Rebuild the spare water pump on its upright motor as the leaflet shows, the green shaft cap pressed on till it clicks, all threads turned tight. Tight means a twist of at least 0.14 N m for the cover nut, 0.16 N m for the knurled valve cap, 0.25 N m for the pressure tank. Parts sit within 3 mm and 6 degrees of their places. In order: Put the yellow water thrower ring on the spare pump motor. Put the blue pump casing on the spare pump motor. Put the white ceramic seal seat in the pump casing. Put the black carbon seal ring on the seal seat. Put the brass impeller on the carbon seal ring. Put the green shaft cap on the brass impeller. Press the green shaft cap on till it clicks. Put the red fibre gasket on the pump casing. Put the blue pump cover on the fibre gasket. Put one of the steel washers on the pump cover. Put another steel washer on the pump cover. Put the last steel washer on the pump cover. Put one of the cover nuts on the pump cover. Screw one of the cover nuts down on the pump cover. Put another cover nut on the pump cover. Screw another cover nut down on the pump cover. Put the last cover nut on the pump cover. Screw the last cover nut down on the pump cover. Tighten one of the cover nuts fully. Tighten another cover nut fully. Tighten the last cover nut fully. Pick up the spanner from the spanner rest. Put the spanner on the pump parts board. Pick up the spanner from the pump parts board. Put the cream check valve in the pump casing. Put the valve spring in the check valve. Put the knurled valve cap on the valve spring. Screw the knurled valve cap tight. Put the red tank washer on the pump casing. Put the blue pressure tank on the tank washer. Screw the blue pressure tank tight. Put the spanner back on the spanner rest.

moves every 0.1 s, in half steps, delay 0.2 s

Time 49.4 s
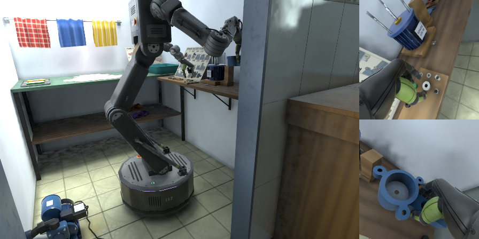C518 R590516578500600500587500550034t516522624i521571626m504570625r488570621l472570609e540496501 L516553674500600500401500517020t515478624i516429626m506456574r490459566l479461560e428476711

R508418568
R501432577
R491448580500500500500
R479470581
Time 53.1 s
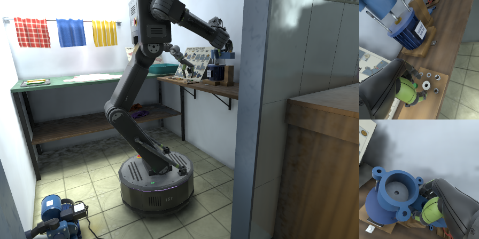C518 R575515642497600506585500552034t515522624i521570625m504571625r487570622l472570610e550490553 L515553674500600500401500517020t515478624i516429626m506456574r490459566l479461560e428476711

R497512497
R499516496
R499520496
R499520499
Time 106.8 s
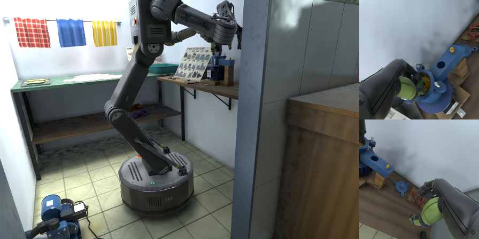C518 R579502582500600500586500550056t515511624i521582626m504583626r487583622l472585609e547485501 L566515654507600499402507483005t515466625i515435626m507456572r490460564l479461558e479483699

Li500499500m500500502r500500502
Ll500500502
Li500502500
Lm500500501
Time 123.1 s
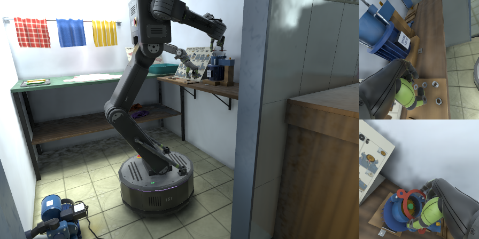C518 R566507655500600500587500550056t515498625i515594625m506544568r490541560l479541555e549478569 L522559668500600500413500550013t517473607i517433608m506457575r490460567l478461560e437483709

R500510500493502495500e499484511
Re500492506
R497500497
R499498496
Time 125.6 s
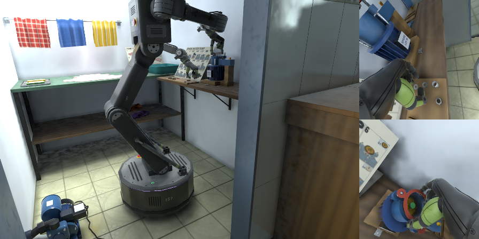C518 R567511655504600493587500550057t515498625i515594625m506544568r490541560l479541555e552470569 L522559669500600500413500550013t517473607i517433608m506457575r490460567l478461560e438483709

R500498500e500488506
R500500500e501484504
Re501486504
R497500497
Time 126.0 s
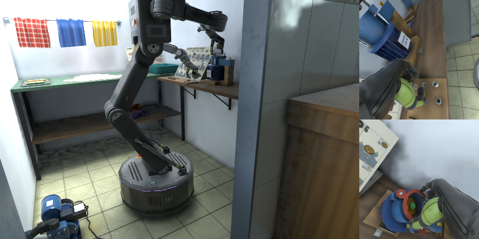C518 R567512656504600493587500550057t515497624i515593626m506544568r490541560l479541555e552468570 L522558669500600500413500550013t517473607i517433608m506457575r490460567l478461560e438482709

hold
R499500496
hold
hold
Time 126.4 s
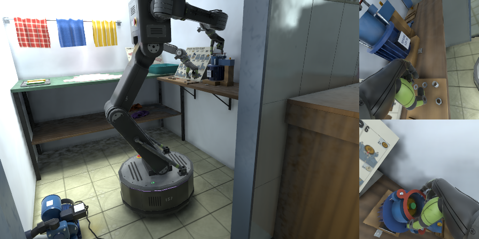C518 R567512656504600493587500550057t515497624i515593626m506544568r490541560l479541555e552467570 L522559668500600500413500550013t517473607i517433608m506457575r490460567l478461560e438483709

hold
R500502497
R500508497
R500510497
R500510497
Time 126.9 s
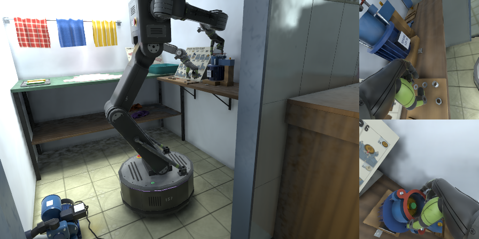C518 R567513656504600493587500550057t515497624i515593626m506544568r490541560l479541555e552468569 L522559669500600500413500550013t517473607i517433608m506457575r490460567l478461560e438483709

R499510496
R499510496
R500506497
R500504497
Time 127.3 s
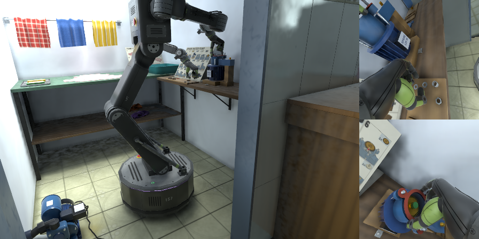C518 R567515656504600493587500550057t515497624i515593626m506544568r490541560l479541555e552469569 L522559669500600500413500550013t517473607i517433608m506457575r490460567l478461560e438483709

hold
hold
Rt499505501i500497501m500500499r500501499
Rt500502500i500499500m500500499r500500499
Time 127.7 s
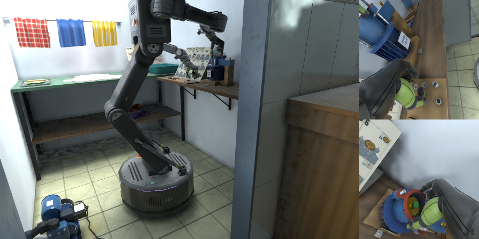C518 R567516655504600493587500550057t515496624i515593626m506544568r490541560l479541555e552469569 L522559668500600500413500550013t517473607i517433608m506457575r490460567l478461560e438483709

Rt500499500i500501500m500500501r500499500
Rt500497500i500503500m500500501r500500501
Rt500495500i500505500
Rt500495499i500507499m500500503r500500502l500500502
Rt500498500m500500504r500499503l500498503
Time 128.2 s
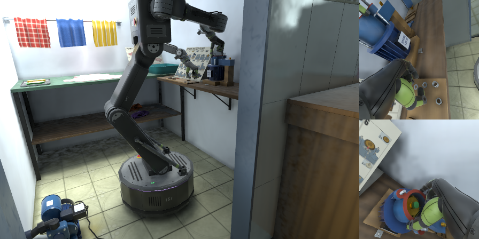C518 R567516655504600493587500550061t515494624i515596626m506544568r490541561l479541555e552470569 L522559668500600500413500550013t517473607i517433608m506457575r490460567l478461560e438483709

Rm500500505
Rr500500502l500499503
Rt500501500r500500502
R499494499
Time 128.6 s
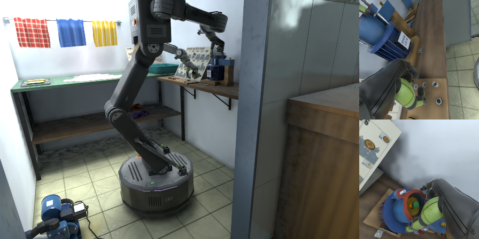C518 R567516655504600493587500550068t515490624i515602625m506544573r491540563l479539557e552469569 L522559669500600500413500550013t517473607i517433608m506457575r490460567l478461560e438483709

R497478497m500500501r500500502
R499458496
R499442493e505466506
R500440492e505466503
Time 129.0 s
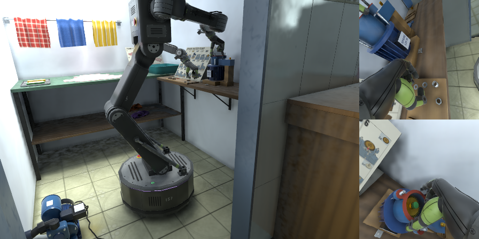C518 R567513656504600493587500550067t515491624i515602625m506544574r491540566l478539559e552468569 L522559669500600500413500550013t517473607i517433608m506457575r490460567l478461560e438483709

R499460493e503480503
Re500494503
hold
hold
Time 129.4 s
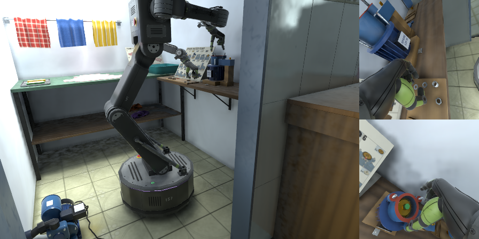C518 R567504655504600493587500550067t515491624i515602625m506544574r491540566l478539559e553463569 L522559668500600500413500550013t517473607i517433608m506457575r490460567l478461560e438483709

R499498499
Re493524507
R497496497e485550511
Re481558512
Re476556516
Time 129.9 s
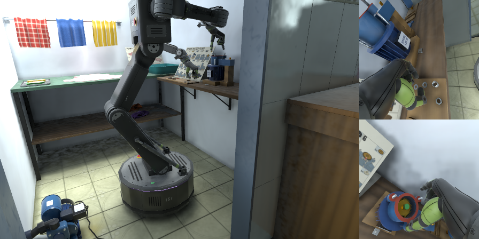C518 R567504655504600493587500550067t515491624i515602625m506544574r491540566l478539559e552468570 L522559669500600500413500550013t517473607i517433608m506457575r490460567l478461560e438482709

Re474554516
Re472548517
hold
hold
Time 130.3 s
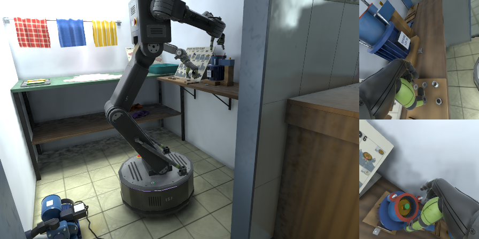C518 R567504655504600493587500550067t515491624i515602625m506544574r491540566l478539559e547479572 L522559668500600500413500550013t517473607i517433608m506457575r490460567l478461560e438483709

hold
R503496476
R507496454e525496459
R511496426501500501500e535500431
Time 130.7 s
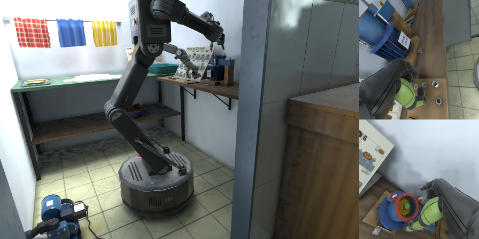C518 R567504654504600493587500550067t515491624i515602625m506544574r491540566l478539559e547481571 L522559669500600500413500550013t517473607i517433608m506457575r490460567l478461560e438482709

R515496403503500503500e541496407
R519496384504500504500e543484381
R523494370e534486367
R523496364503500503500e517498364
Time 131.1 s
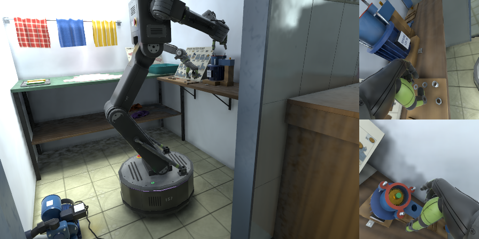C518 R570504638504600495587499550067t515491624i515602625m506544574r491540566l478539559e555479552 L522559668500600500413500550013t517473607i517433608m506457575r490460567l478461560e438483709

R520496364504500504500e502504364
R522496365e489502362
R521496368503500503500e476496366
R519496384503500503500
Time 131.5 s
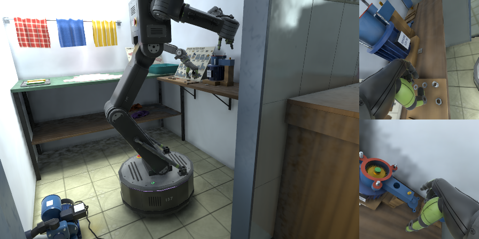C518 R575503609502600498587499550067t515491624i515602625m506544574r491540566l478539559e556479522 L522559668500600500413500550013t517473607i517433608m506457575r490460567l478461560e437483709

R515496403503500503500
R510498430e473500433
R507498454
R503498476
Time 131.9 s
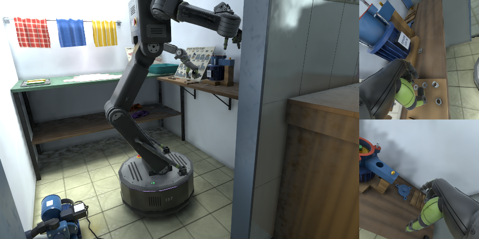C518 R579502586501600500587499550067t515491624i515602625m506544574r491540566l478539559e550478500 L522559668500600500413500550013t517473607i517433608m506457575r490460567l478461560e437483709

hold
hold
hold
hold
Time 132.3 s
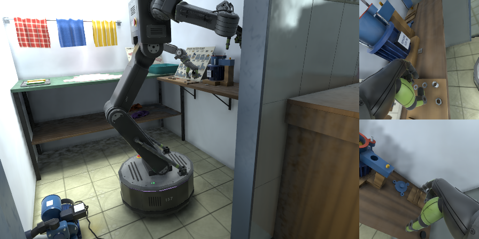C518 R579502582500600500587500550067t515491624i515602625m506544574r491540566l478539559e548478498 L522559668500600500413500550013t517473607i517433608m506457575r490460567l478461560e437483710

R499498499
Ri500501500
Rt500499500i500502500
Rt500497499i500502499
Ri500502499
hold
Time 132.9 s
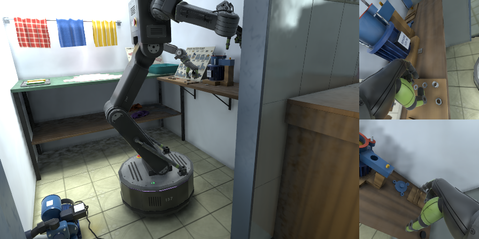C518 R579502582500600500587500550068t515491624i515603624m506544574r491540566l478539559e548478498 L522559668500600500413500550013t517473607i517433608m506457575r490460567l478461560e437483710

hold
Rt500499500
hold
Rt500502501i500499500
R507508505500498500500t500516501i500489500
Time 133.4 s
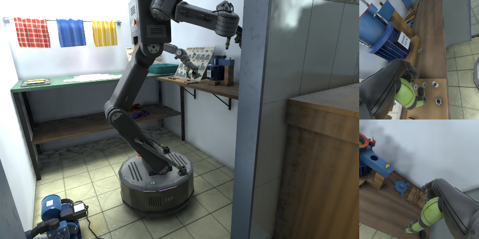C518 R579502582500600500587500550070t515488623i515601625m506544574r491540566l478539559e548478498 L522559668500600500413500550013t517473607i517433608m506457575r490460567l478461560e437483710

R518522514500494500500t500516500
R531542526500490500500t500513499
R545560538500486500500t500508494i500492489
R555576550500482500500t501511487i501488482
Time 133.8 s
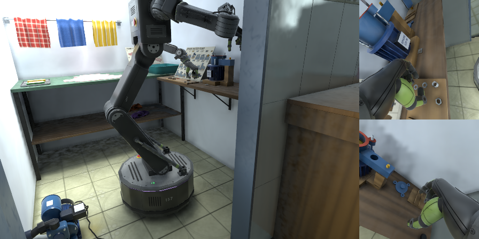C518 R583507585500600500585500553049t515503624i515590625m506544574r491540566l478539559e549480500 L522559668500600500413500550013t517473607i517433608m506457575r490460567l478461560e437483710

R563588556501480499500t501511485i501489484
R569594559501478499500t501510488i501493491
R572596559501478499500t500504494
R568592558501478499500t500505497i500500499
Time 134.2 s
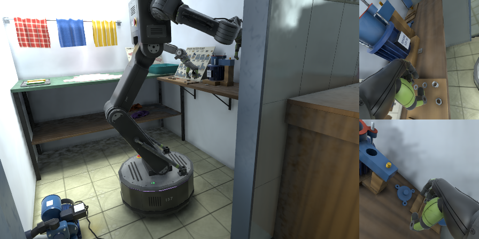C518 R597526597499600499576501565029t516516609i516577608m506544574r491540566l478539559e550487511 L523559668500600500413500550013t517473607i517433608m506457575r490460567l478461560e438483709

R562586554501480499500t500506498i500499499m500500498r500500499
R549578542501484499500t500501500i500499500m501500500r499500500
R531572526502490496500t500502500i500495500m500500499r500500499
R515562511t501504499i501492498m500500497r500500497l501500497
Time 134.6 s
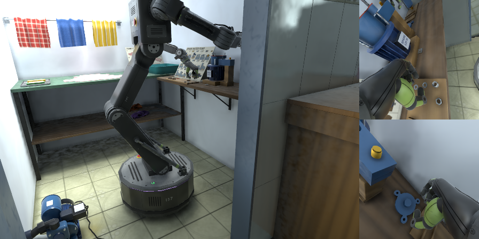C518 R610545608498600499566501575022t516522606i516575607m506544573r490540566l478539559e552491528 L522559668500600500413500550013t517473607i517433608m506457575r490460567l478461560e437483710

R504550502t501508498i502490497
R501532499501500499500t500497501i499503501m500500501r500500501l500500501
R499514499t500495501m500500503l500500502
Ri499507502
